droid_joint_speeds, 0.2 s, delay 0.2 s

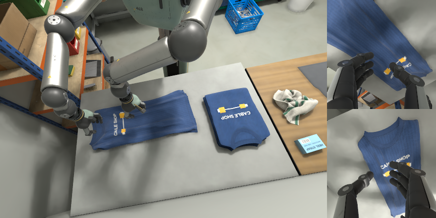R joints 89 7 -109 43 -77 13 -72, 676 -131 983, -1 -1 -100, -94 -33 1, 37, tips 0 -28 145, 23 27 147, 0 27 146, -23 26 146. L joints 101 11 -119 93 -63 10 -25, 522 40 987, 0 0 -100, 96 -28 0, 37, tips 0 28 145, 23 -27 147, 0 -27 147, -23 -26 146. Torso joints 852. Base. Camera 732 377 1709, -35 -26 -90, -40 91 -10

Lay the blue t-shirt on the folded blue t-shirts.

[-0.01, 0.22, 0.17, 0.43, -0.04, -0.21, 0.37, 0.66, 0.000, -0.025, 0.000, 0.000, 0.029, 0.001, 0.000, 0.023, 0.000, 0.000, 0.028, 0.000, 0.00, 0.00, -0.04, -0.07, 0.02, 0.03, -0.15, 0.67, 0.000, 0.018, -0.001, 0.000, -0.019, 0.000, 0.000, -0.018, 0.000, 0.000, -0.024, 0.001, 0.000, 0.000, 0.000, 0.00]
